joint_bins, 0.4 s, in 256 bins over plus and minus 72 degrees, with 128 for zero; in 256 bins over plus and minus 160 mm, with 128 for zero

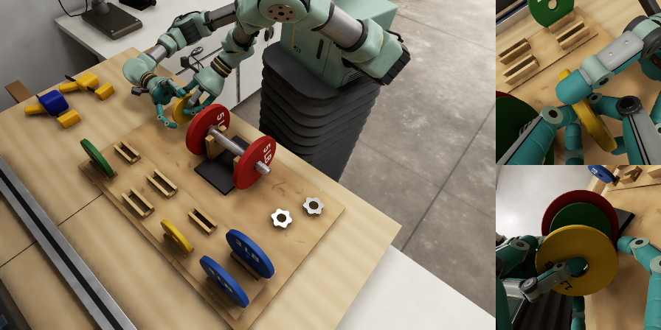R joints 59 39 -62 77 -52 86 -113, 503 -74 105, -24 97 -3, 0 -3 -100, 105, tips 0 -62 147, 51 30 147, -52 30 147. L joints 130 -10 -129 119 -142 74 38, 506 -58 110, 76 -4 -65, 7 -99 14, 7, tips 0 11 144, -13 8 136, 7 -5 142. Torso joints 478. Base. Camera 720 585 738, -33 -49 -81, -83 55 1

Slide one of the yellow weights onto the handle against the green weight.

128 128 128 128 128 128 128 165 128 130 128 124 125 128 133 125 128 128 128 128 128 128 128 128 52 128 132 131 130 127 130 126 124 133 128 128 128 128
